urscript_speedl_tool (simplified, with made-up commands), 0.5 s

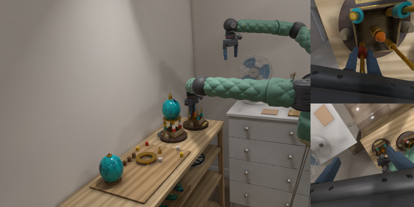R 486 315 1915, 0 100 0, -74 0 -67, 110. L 215 738 2030, 0 100 0, -75 0 -66, 21. Base. Camera 1644, -3 30 95, 100 9 0

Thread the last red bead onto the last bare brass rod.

right: speedl(in_tool([0.000, 0.000, 0.000, 0.00, 0.00, 0.00]), a=5)
right: rq_move(0)
left: speedl(in_tool([0.000, 0.001, -0.013, 0.00, 0.00, 0.00]), a=5)
left: rq_move(171)
set_base([0.000, 0.000, 0.000])
